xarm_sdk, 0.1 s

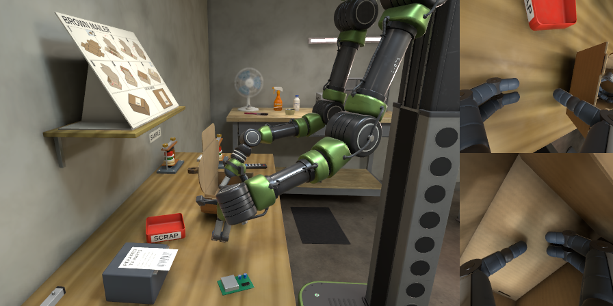R 530 -41 3, 3 1 -100, -76 -65 -3, 26, tips 0 -22 130, 12 21 131, -12 22 131. L 552 279 54, 28 -47 -84, -1 -87 48, 47, tips 0 33 129, 12 -32 130, -12 -31 131. Base. Camera 453 1033 498, 8 -96 -28, -100 -8 -1
right.set_servo_cartesian([530.4, -40.5, 3.3, -178.4, -0.5, -49.2])
right.set_gripper_position(178)
right.move_thumb(0.0, -22.2, 129.6)
right.move_index(11.5, 21.0, 130.8)
right.move_middle(-11.5, 21.6, 130.7)
left.set_servo_cartesian([552.2, 278.5, 54.4, 150.0, -14.2, 7.3])
left.set_gripper_position(319)
left.move_thumb(0.0, 32.8, 129.4)
left.move_index(11.5, -32.0, 130.3)
left.move_middle(-11.5, -31.3, 131.0)
base.move(0.0, 0.0, 0.0)

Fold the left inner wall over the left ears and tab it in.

right.set_servo_cartesian([525.6, -41.9, -9.2, -180.1, -0.3, -49.0])
right.set_gripper_position(242)
right.move_thumb(0.0, -31.2, 135.4)
right.move_index(11.5, 20.9, 130.9)
right.move_middle(-11.5, 21.1, 130.4)
left.set_servo_cartesian([549.1, 237.7, 42.6, 150.0, -16.3, 6.8])
left.set_gripper_position(316)
left.move_thumb(0.0, 32.9, 129.1)
left.move_index(11.5, -32.0, 130.2)
left.move_middle(-11.5, -31.2, 131.1)
base.move(-0.1, -0.2, 0.0)
